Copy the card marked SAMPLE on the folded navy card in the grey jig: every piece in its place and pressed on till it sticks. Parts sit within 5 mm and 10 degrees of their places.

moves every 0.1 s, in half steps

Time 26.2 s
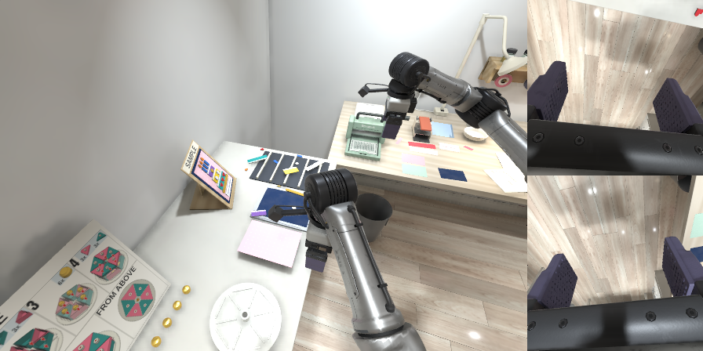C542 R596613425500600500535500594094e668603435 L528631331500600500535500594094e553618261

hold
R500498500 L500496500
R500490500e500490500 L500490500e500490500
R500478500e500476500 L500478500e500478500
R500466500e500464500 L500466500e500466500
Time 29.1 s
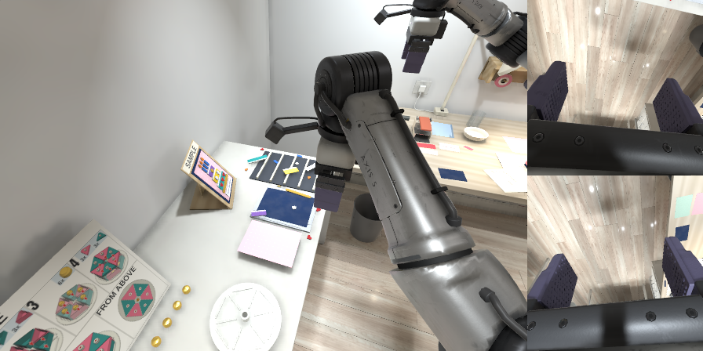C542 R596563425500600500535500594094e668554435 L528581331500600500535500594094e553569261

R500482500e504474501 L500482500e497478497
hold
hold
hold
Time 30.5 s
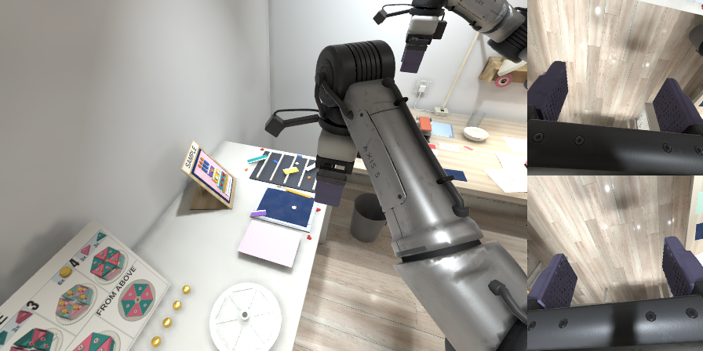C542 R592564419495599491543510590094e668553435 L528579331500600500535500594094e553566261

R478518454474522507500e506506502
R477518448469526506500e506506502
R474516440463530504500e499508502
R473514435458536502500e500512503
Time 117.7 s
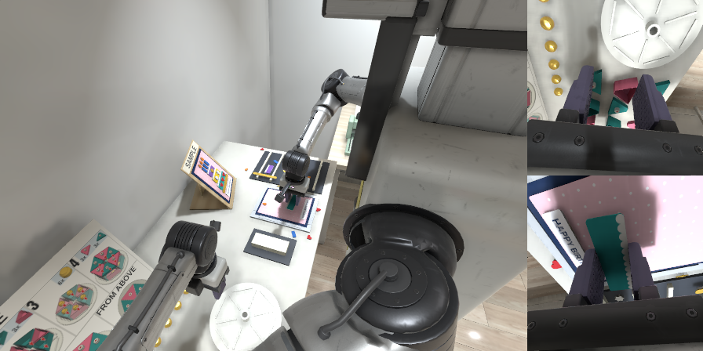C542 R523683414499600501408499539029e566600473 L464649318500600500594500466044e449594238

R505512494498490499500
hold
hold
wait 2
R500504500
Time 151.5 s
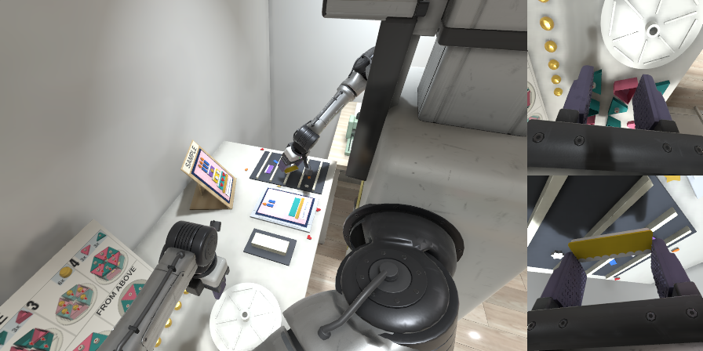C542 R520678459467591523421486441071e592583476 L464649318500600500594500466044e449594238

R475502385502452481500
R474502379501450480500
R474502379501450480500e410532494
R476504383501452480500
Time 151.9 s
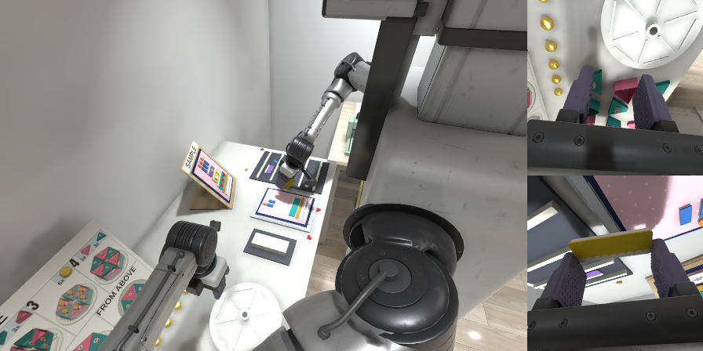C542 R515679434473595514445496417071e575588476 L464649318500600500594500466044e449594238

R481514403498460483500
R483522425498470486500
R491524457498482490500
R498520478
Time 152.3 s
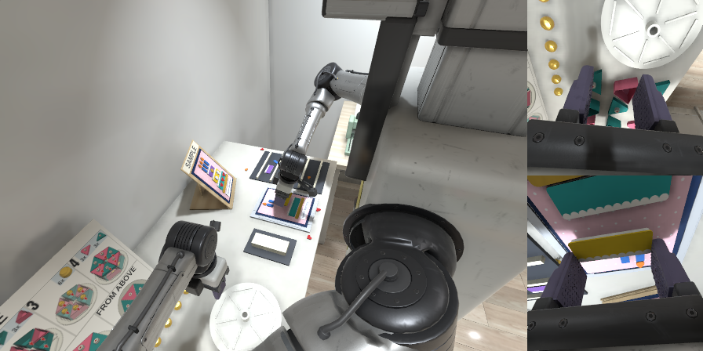C542 R512682418480598508465500406071e559594473 L464649318500600500594500466044e449594238

R502512494498498499500
R501504498
hold
hold
hold
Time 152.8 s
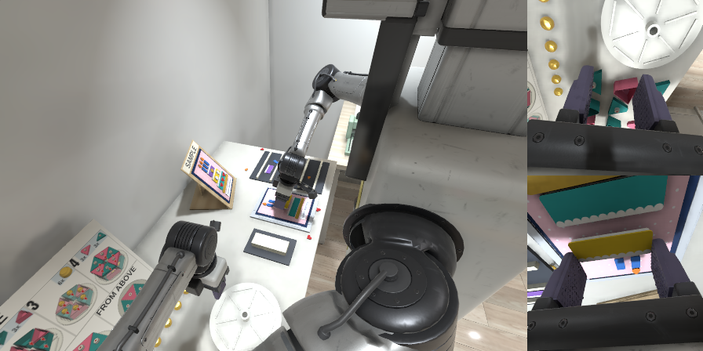C542 R512684417481598507466500406071e558595473 L464649318500600500594500466044e449594238

R499504502
R499510502
R500518500
R501522498502498501500
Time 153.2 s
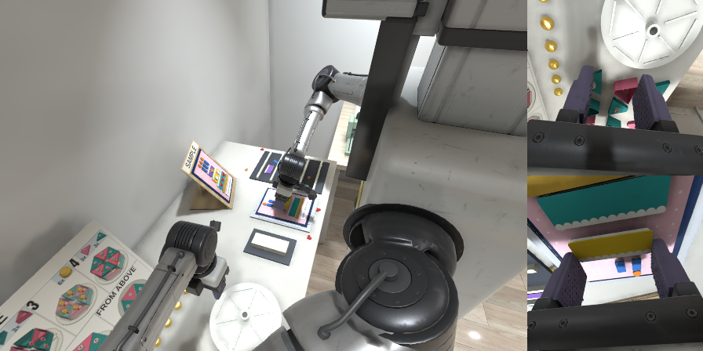C542 R512686418481598507466500406071e557596472 L464649318500600500594500466044e449594238

R500522500
R500516500500500500500
R500510500
R500506500
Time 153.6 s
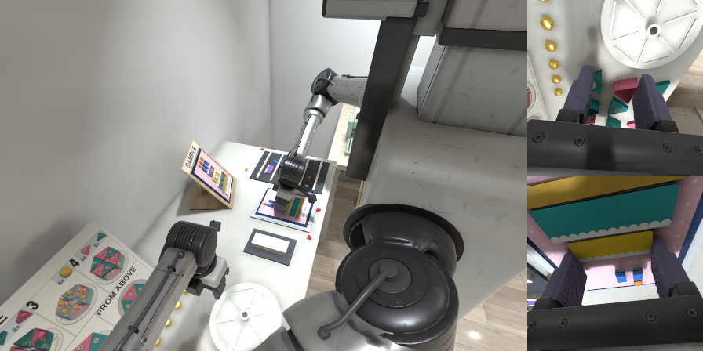C542 R512689417481598507466500406071e557598471 L464649318500600500594500466044e449594238

R500504500
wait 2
R500504500500500500514
R500504500500500500505
hold
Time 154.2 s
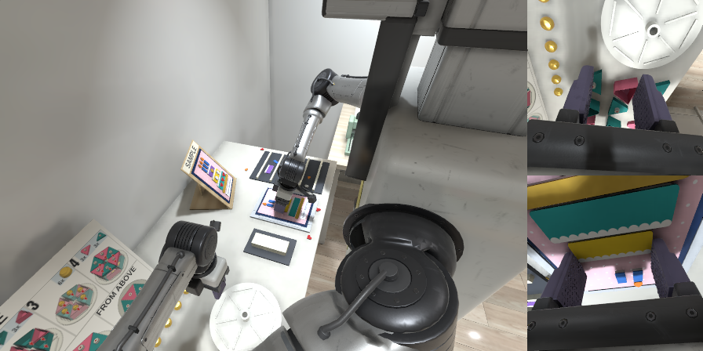C542 R512689417481598507466500406071e556598471 L464649318500600500594500466044e449594238

hold
hold
hold
hold
hold
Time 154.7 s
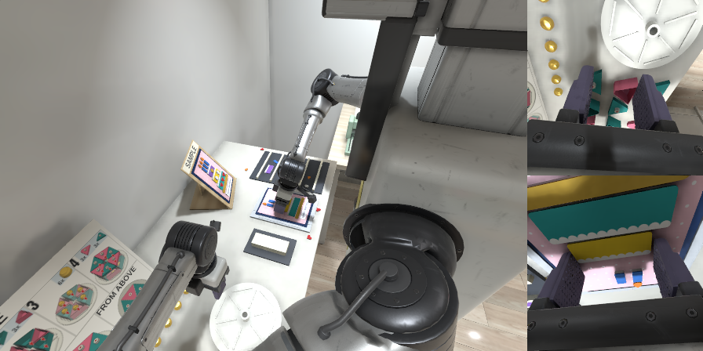C542 R512689417481598507466500406076e556598471 L464649318500600500594500466044e449594238

R500492500
R500482503
R499466507
R496460515499504502460
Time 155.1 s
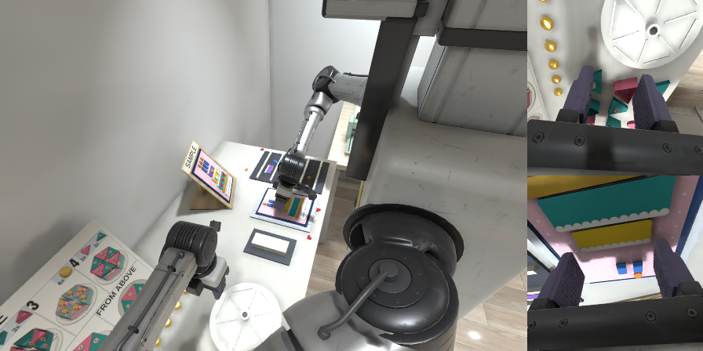C542 R512685418481598507466500406076e558596472 L464649318500600500594500466044e449594238

R491468537497510500460
R487484564497514497460
R481496590495520496500
R476500609495524496460
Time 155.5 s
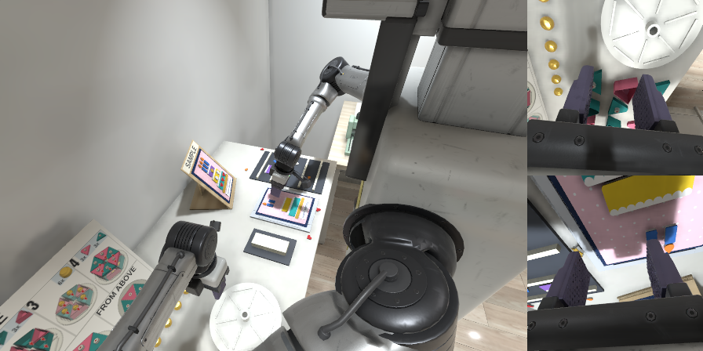C542 R509682432483598506455498411058e564590475 L464649318500600500594500466044e449594238

R474500618495526496500
R476500619494526495500
R474500618494526495500e509476505
R474500618494526495500
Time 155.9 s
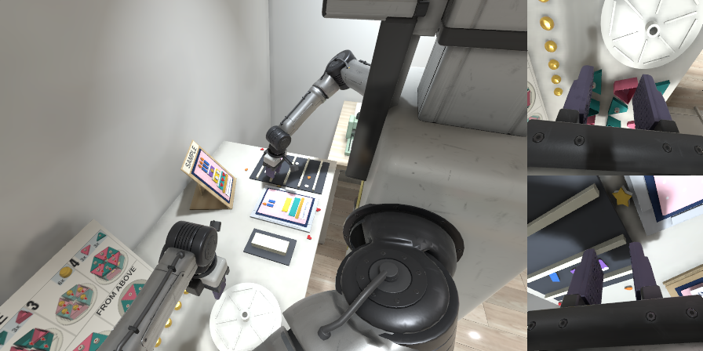C542 R503682457488599505440496420032e569585476 L464649318500600500594500466044e449594238

R473498620497526495500
R476500619497526495500
R477500618495526493500
R476500616495526493500
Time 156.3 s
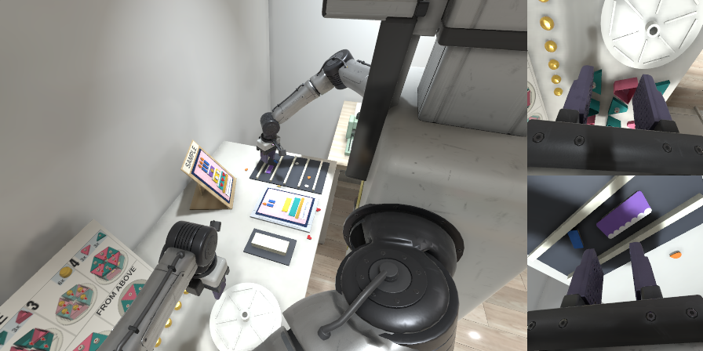C542 R499682481493600503426496433032e566584476 L464649318500600500594500466044e449594238

R474500618496526492500
R476500616498524493500
R478502608498524493500
R482504596498520493500
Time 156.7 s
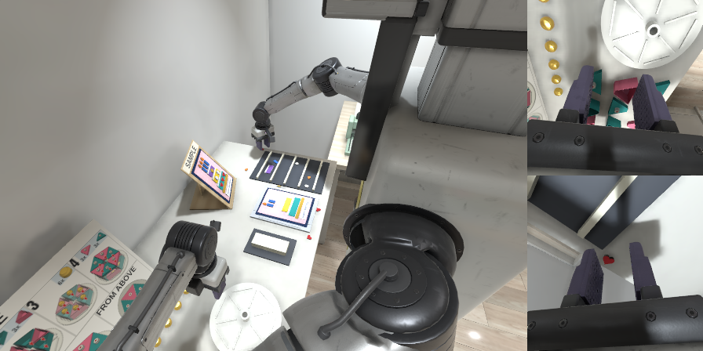C542 R494682505498600501415499447032e557590474 L464649318500600500594500466044e449594238

R486504568498514496500
R490504541500510497500
R496504517
R498502506
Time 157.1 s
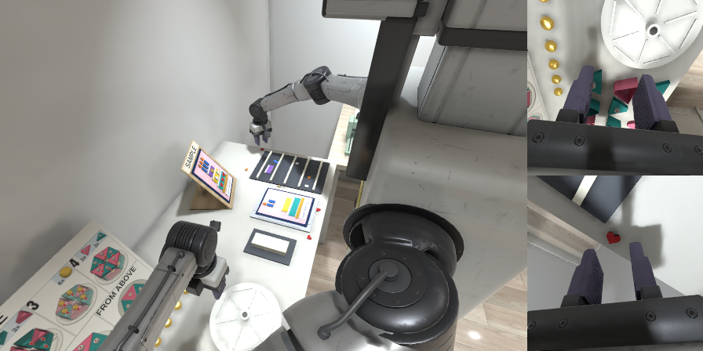C542 R492682512500600500412500453032e549595470 L464649318500600500594500466044e449594238

hold
hold
R502506501500498500500
R502514501500496500500
R503524500500496500500e485512493
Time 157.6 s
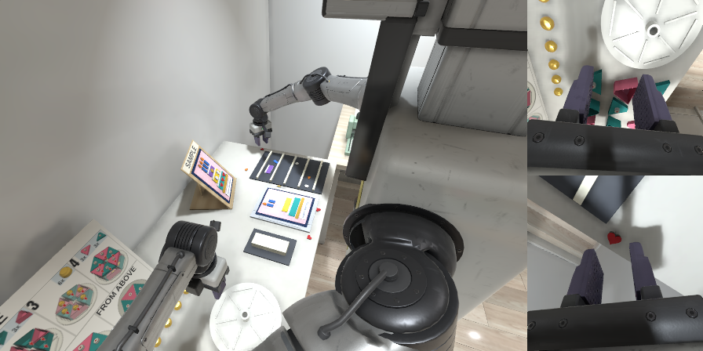C542 R492684513500600500413500451032e548596469 L464649318500600500594500466044e449594238

R500532500
R500536500
R500538500
R500528500
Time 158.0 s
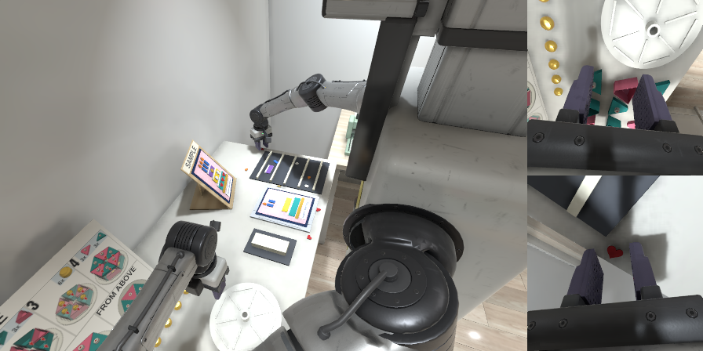C542 R492691513500600500413500450032e544601466 L464649318500600500594500466044e449594238

R500518500
R500508500
hold
hold
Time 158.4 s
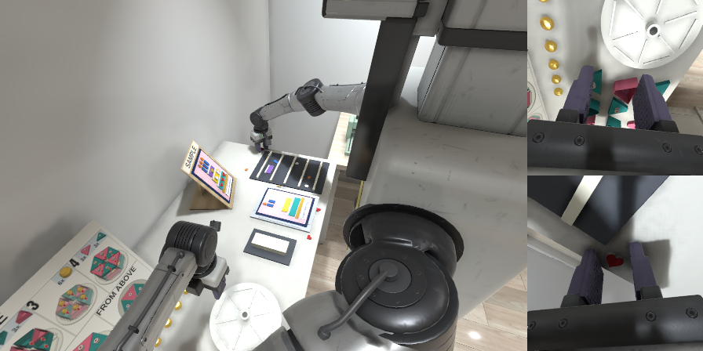C542 R492693512500600500413500450032e543604465 L464649318500600500594500466044e449594238

R499500502500500500468
hold
R500500500
hold
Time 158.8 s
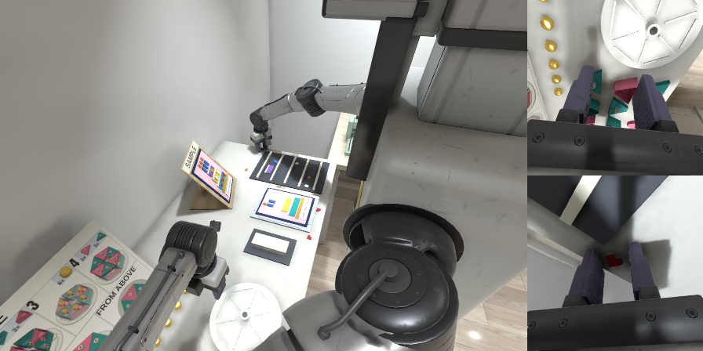C542 R492693513500600500413500450025e543604465 L464649318500600500594500466044e449594238

hold
hold
hold
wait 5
R500498500
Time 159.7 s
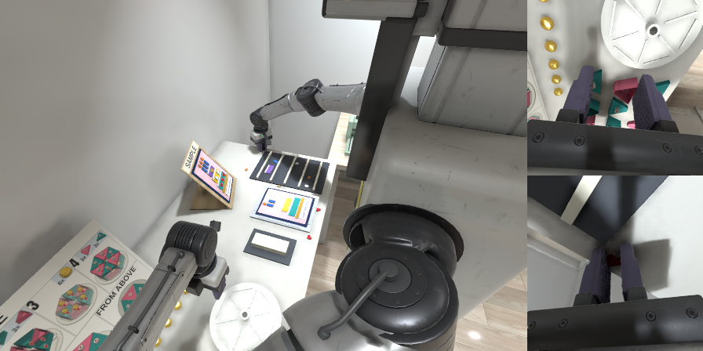C542 R492693513500600500413500450015e543604465 L464649318500600500594500466044e449594238

hold
hold
hold
R500490500
R500476500
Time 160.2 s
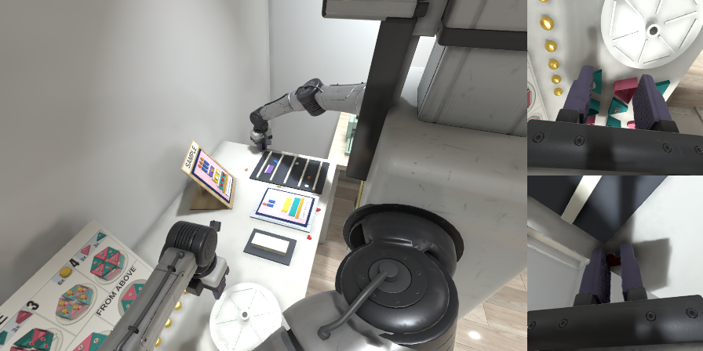C542 R492692512500600500413500450015e544603465 L464649318500600500594500466044e449594238

R500458500
R501448496500502500500
R505456478500510500500
R514472454498520499500
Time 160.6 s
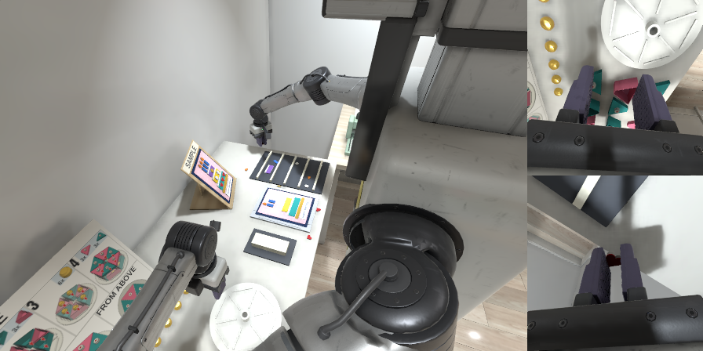C542 R492683511500600501412500453015e550594470 L464649318500600500594500466044e449594238

R521488422498534499500e550450524
R527496399500546500500
R532500384500554500500
R535502380498556499500
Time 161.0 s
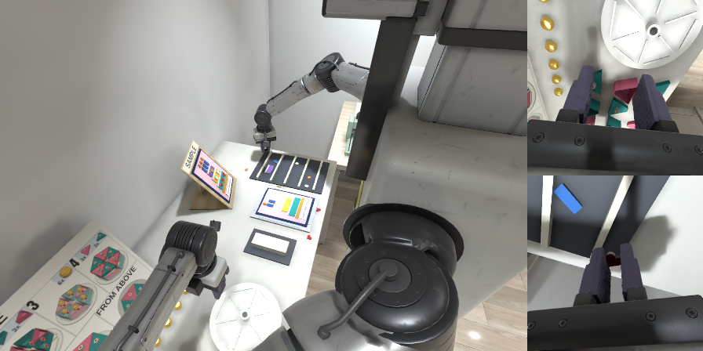C542 R498682492500600501402500481015e560585475 L464649318500600500594500466044e449594238

R535502377498558499500
R533502375498558499500
R532500377498556499500e526506503
R534500378500556500500
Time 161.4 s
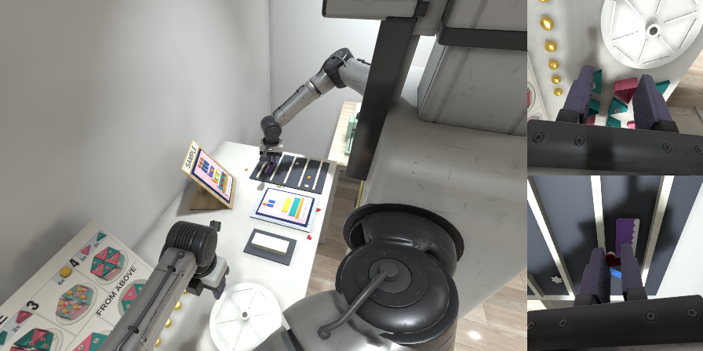C542 R505682467500600501402500521015e567584476 L464649318500600500594500466044e449594238

R535502380500558500500
R534502378499558502500
R532502377497558500500
R531500379498556499500
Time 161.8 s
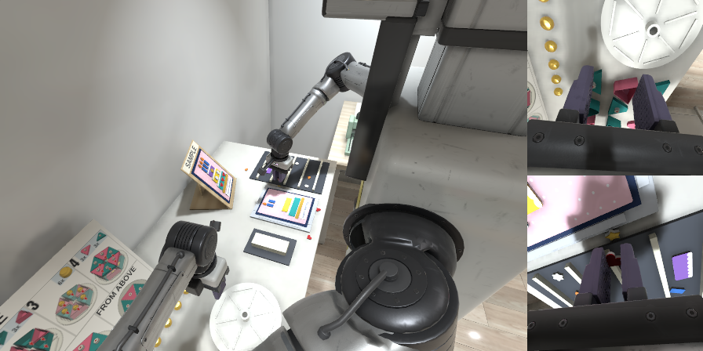C542 R512682442500600500418500558015e569588476 L464649318500600500594500466044e449594238

R532500380498556499500e472530490
R532500380500556500500
R532502387500554500500
R527504399500548500500
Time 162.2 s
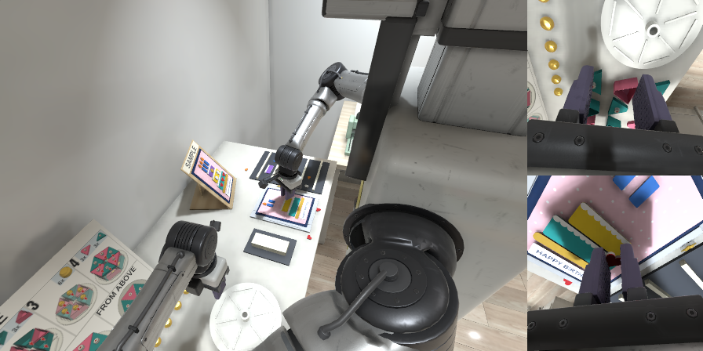C542 R518682418500600500446500584015e562595473 L464649318500600500594500466044e449594238

R520506427500536500500
R514506454500522500500
R506504479500512500500
hold
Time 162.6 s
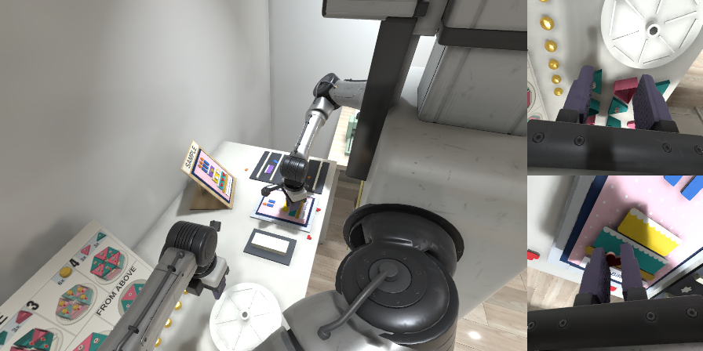C542 R521683407500600500463500593015e559602471 L464649318500600500594500466044e449594238

hold
hold
R500504500
R500510500
R501518498
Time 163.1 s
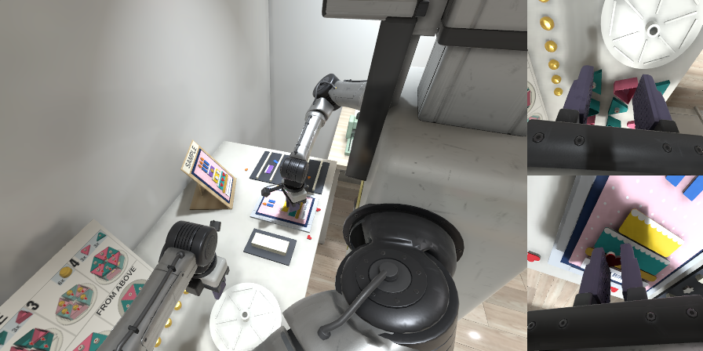C542 R521684407500600500463500593015e558602470 L464649318500600500594500466044e449594238

R500522500
R500522500
R500518500
R500512500
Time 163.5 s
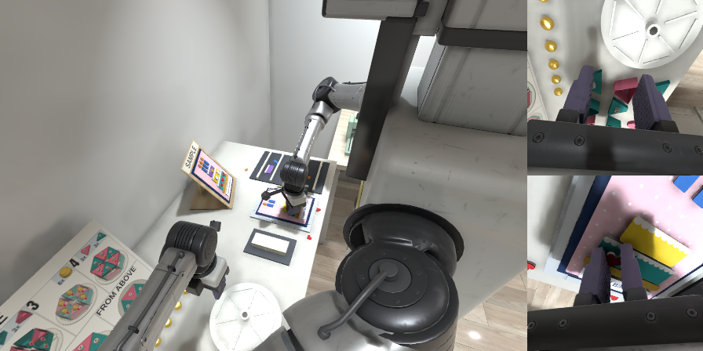C542 R521688406500600500463500593015e558605470 L464649318500600500594500466044e449594238

R500506500
R500502500
hold
hold
R500502500
R500504500
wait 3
R500504500498500499514
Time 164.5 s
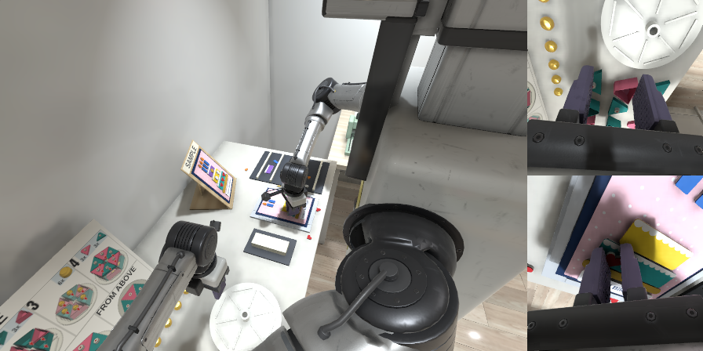C542 R521689407500600500463500593015e558605469 L464649318500600500594500466044e449594238

R500504500498500499505
hold
hold
hold
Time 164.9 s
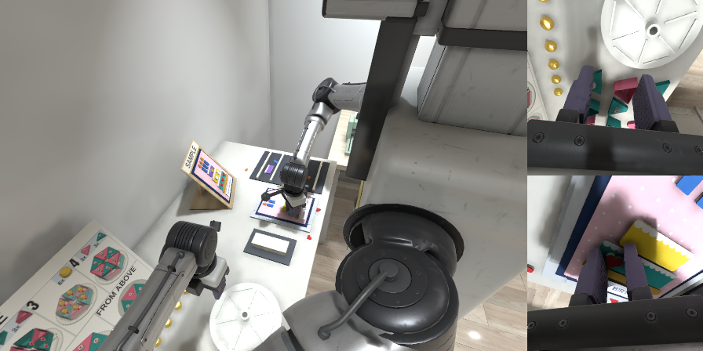C542 R521689407500600499463501593020e558605469 L464649318500600500594500466044e449594238

hold
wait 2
R502488501
R501476498500498500500e498484506
R506468487500488500500
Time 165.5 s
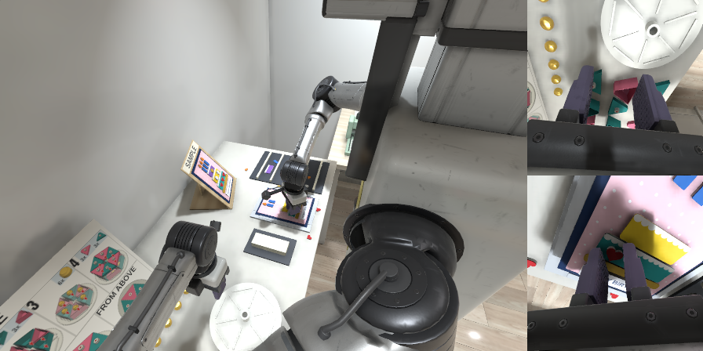C542 R522686406500600500462501593020e558604470 L464649318500600500594500466044e449594238

R511468468500474500511
R524478435500452500500
R534492409500430500500
R541500395500418500500e411538451
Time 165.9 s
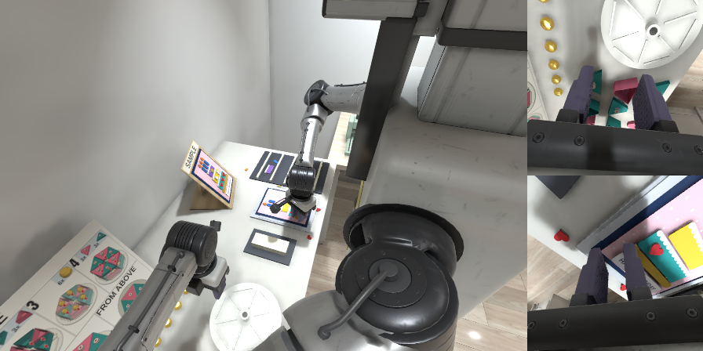C542 R527682392500600500430500571025e550606467 L464649318500600500594500466044e449594238

R541500397500420500500e405538442
R531498423500438500500
R520500449500460500500
R510500478500482500500
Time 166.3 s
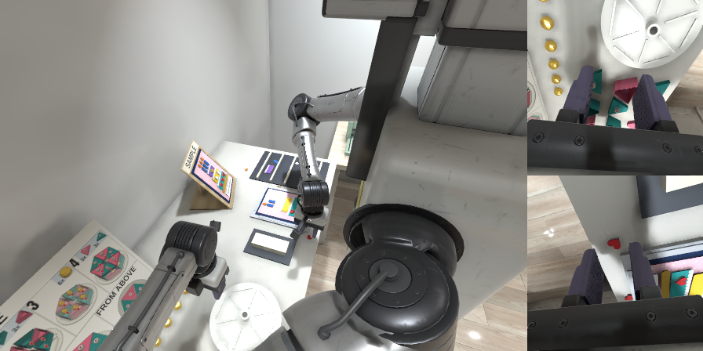C542 R533682378500600500408500539031e535612457 L464649318500600500594500466044e449594238

hold
R500500500
R500500500498500499500
hold
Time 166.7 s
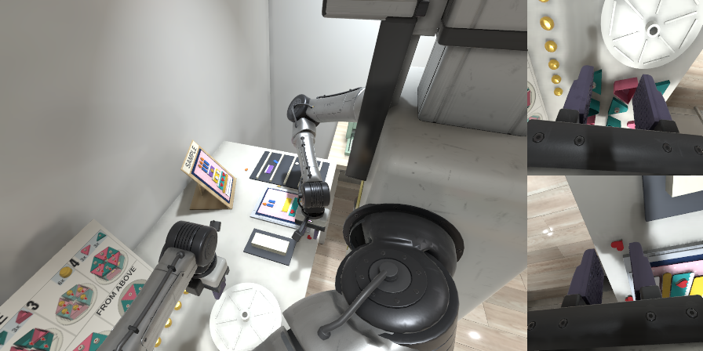C542 R533682377500600500408500538031e534613456 L464649318500600500594500466044e449594238

hold
R500506500500504500500
R498512499502506501500
R498524499
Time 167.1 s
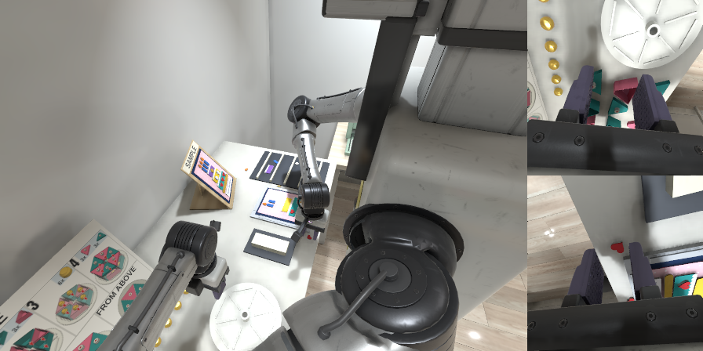C542 R533684377500600500409500541031e535614456 L464649318500600500594500466044e449594238

R498532499500504500500
R500538500
R501536498
R500528500
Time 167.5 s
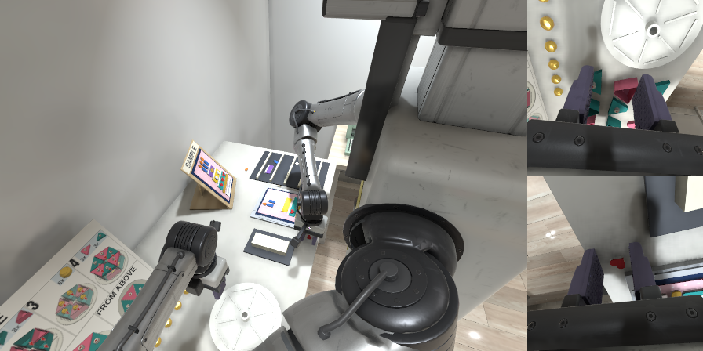C542 R533691377500600500409500542031e536617454 L464649318500600500594500466044e449594238

R500518500
hold
R500502500
hold
R500500500500500500469
hold
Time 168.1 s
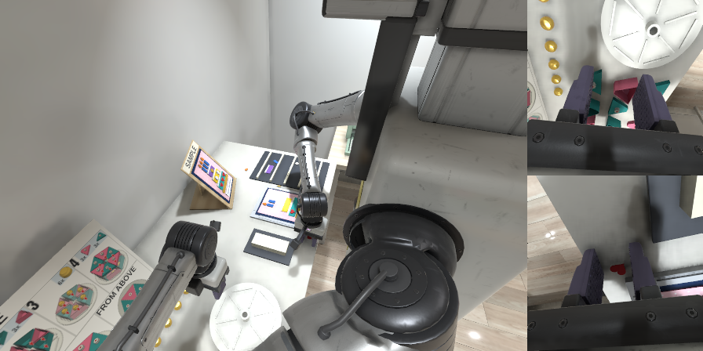C542 R533693377500600500409500542031e536619454 L464649318500600500594500466044e449594238

hold
hold
hold
hold
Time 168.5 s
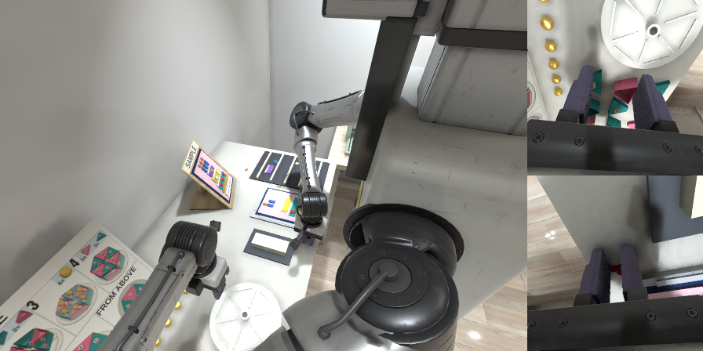C542 R533693377500600500409500542015e536619454 L464649318500600500594500466044e449594238

hold
hold
R500490500
R500478500
R499460502500498500500e489478507
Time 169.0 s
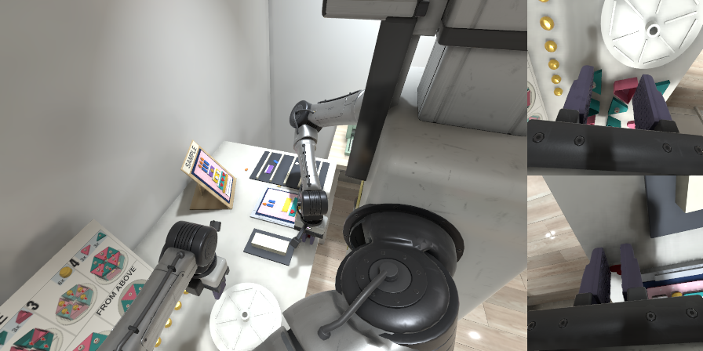C542 R533690377500600500409500542015e536618454 L464649318500600500594500466044e449594238

R500450503500496500500e485472509
R498456509500482500500
R498472519500464500500
R494486533500440500500e507460523
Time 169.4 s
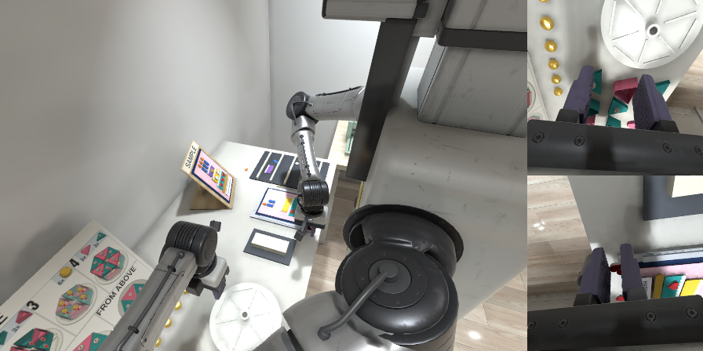C542 R532682380500600500403500525015e533611457 L464649318500600500594500466044e449594238

R491494547500420500500e532468531
R490500554500406500500e526456534
R490502557500398500500e504438527
R489500555500398500500e507440526
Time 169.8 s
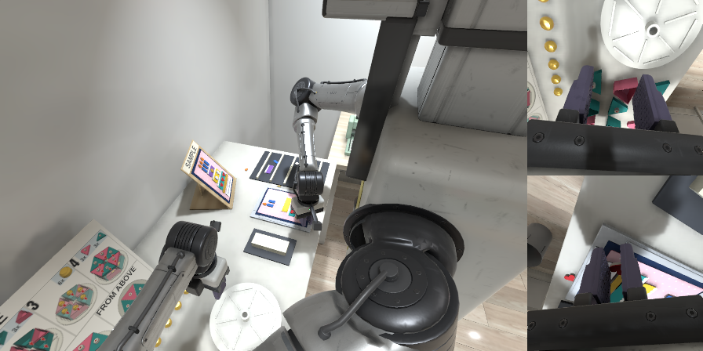C542 R530682391500600500409500459015e537601463 L464649318500600500594500466044e449594238

R489498555500398500500e523452526
R492500555500400500500e528458525
R490500557500400500500e532462524
R490500554500400500500e536470522
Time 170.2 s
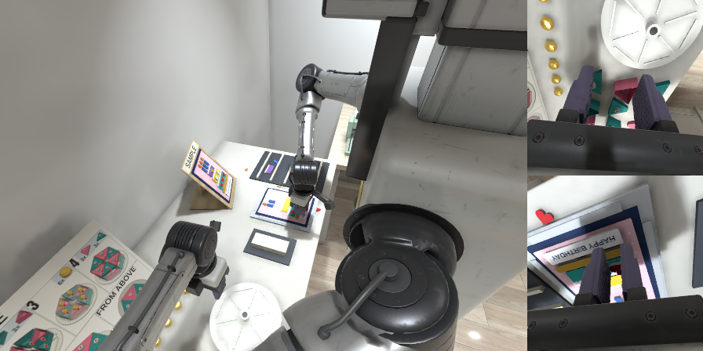C542 R528682402500600500457500410015e542592468 L464649318500600500594500466044e449594238

R490500554500398500500e544476522
R491502552500404500500e554486523
R491504549500412500500e562498522
R494504536500432500500e556510514
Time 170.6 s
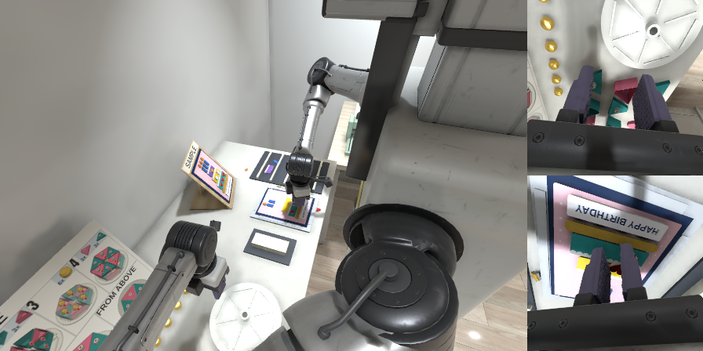C542 R526682412500600500521500402015e553589473 L464649318500600500594500466044e449594238

R496506525500452500500e542514508
R497504513500474500500e523510503
Re510506500
hold
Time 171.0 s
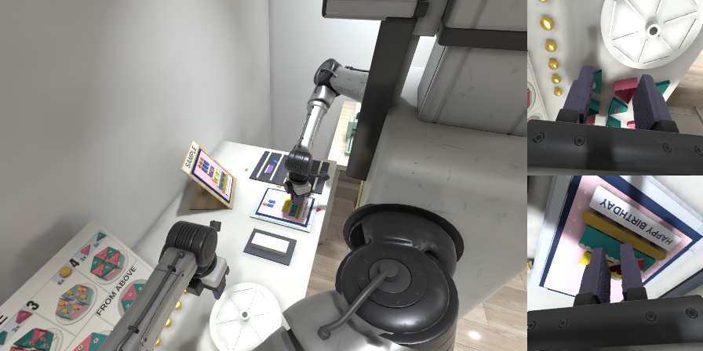C542 R526683415500600500536500407015e559591474 L464649318500600500594500466044e449594238

hold
R501504498
R501510498e506512499
R501518498500502500500e508522496
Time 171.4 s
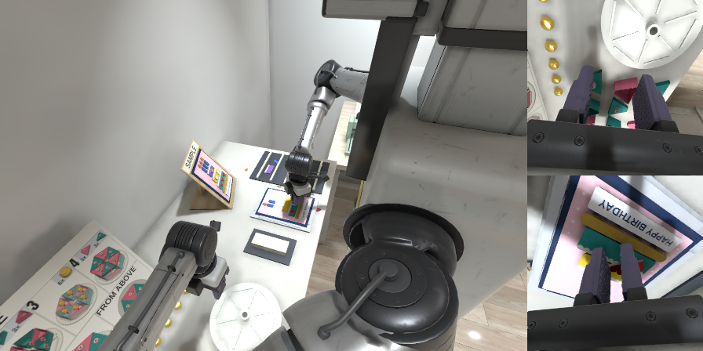C542 R526684414500600500536500407015e559592474 L464649318500600500594500466044e449594238

R503524500e508524496
R500522500
R500518500
R500510500
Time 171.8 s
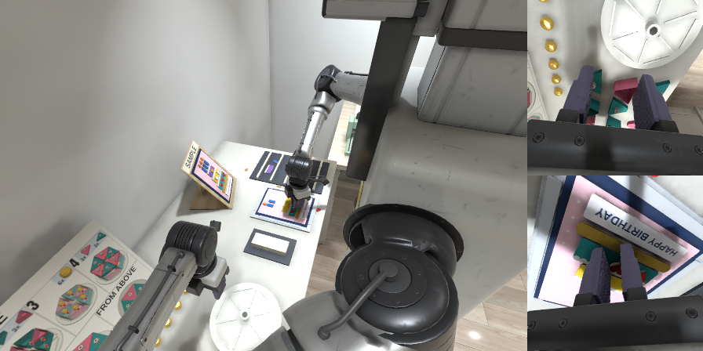C542 R526688414500600500535500407015e559595473 L464649318500600500594500466044e449594238

R500508500
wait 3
R500504500500500500515
R500504500500500500505
hold
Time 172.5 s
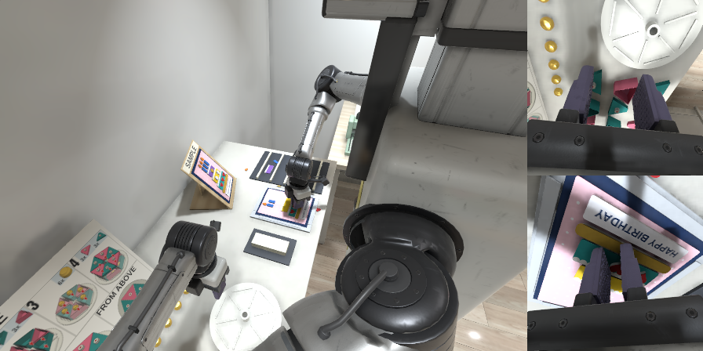C542 R526688414500600500536500407015e560596473 L464649318500600500594500466044e449594238

hold
hold
hold
hold
hold
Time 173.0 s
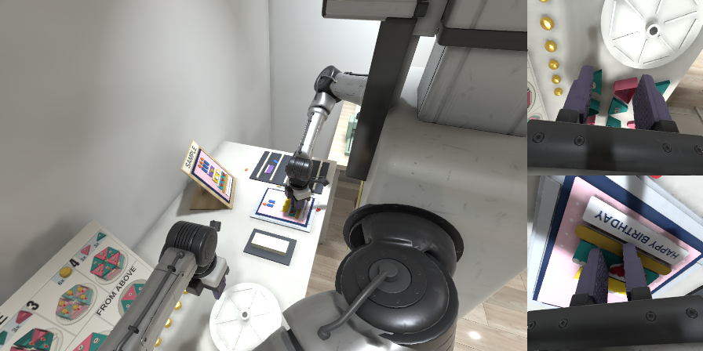C542 R526689414500600500536500407020e559596473 L464649318500600500594500466044e449594238

R500488500
R503478500500502500500
R511468499498510496500
R525468494496524489511
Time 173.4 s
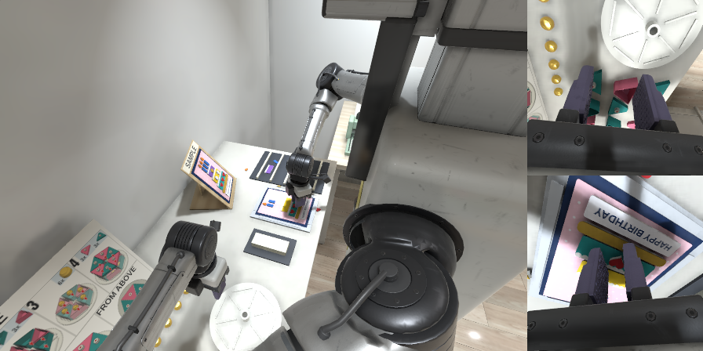C542 R528684414502600499531498405020e561594474 L464649318500600500594500466044e449594238

R550476489496548476500
R574488485495568465500
R586494482497578459500
R586494482501576457500
